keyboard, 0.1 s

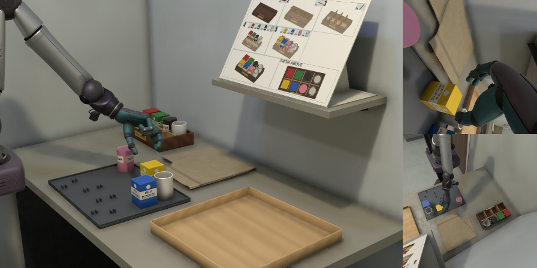R -180 591 1653, 36 77 -53, 82 0 57, 62, tips 15 8 125, 24 85 125, 6 85 125, -10 41 66, -21 39 60. Base. Camera 717, -1 32 95, 100 2 0

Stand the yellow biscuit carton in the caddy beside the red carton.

> d2 f4 s3
